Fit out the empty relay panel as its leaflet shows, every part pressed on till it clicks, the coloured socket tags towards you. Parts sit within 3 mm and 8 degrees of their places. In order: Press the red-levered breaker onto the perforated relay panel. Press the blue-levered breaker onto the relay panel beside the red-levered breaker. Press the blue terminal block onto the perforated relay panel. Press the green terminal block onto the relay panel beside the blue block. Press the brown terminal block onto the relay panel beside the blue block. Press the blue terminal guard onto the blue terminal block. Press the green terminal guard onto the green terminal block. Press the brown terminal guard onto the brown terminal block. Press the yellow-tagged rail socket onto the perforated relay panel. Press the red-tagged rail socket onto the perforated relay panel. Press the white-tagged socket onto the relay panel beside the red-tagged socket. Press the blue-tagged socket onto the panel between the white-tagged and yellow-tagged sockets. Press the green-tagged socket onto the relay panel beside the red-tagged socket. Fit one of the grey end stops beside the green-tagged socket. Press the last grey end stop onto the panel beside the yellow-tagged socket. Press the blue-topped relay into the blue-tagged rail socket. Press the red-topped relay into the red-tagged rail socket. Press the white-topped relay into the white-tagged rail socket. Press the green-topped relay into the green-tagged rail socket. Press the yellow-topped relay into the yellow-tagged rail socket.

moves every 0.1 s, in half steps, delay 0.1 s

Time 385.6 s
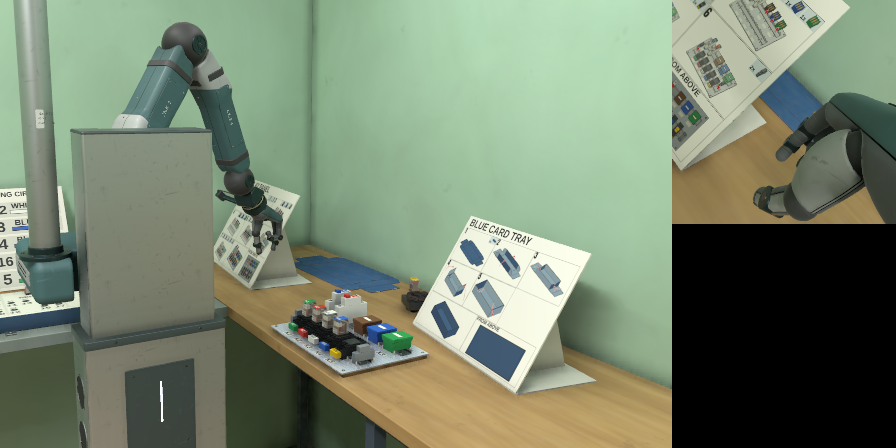C511 R455606705492599515571495570019t516522625i516570626m506543574e418479639

R428508612522512526500
R426512606519512527500
R424518596517512525500
R432528576513508521500
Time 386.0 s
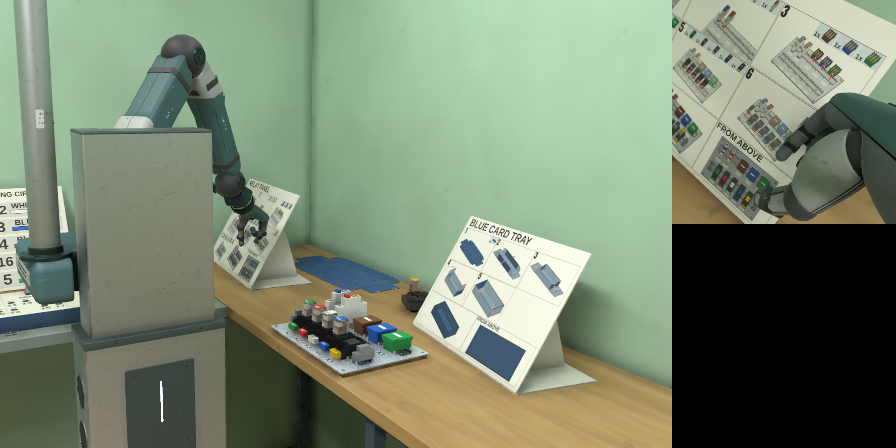C511 R441607729476592530578500562019t516522625i516570626m506543574e414485650

R447534555510506515500
R472522529507504510500
R490508510
hold
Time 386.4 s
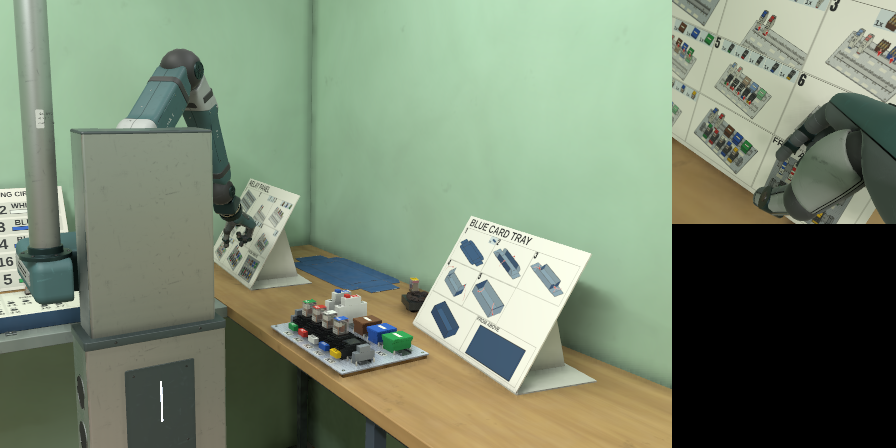C511 R430612742467586538581505559019t516522625i516570626m506543574e411491659

R499502499500500500500
hold
R500500500
B496500500
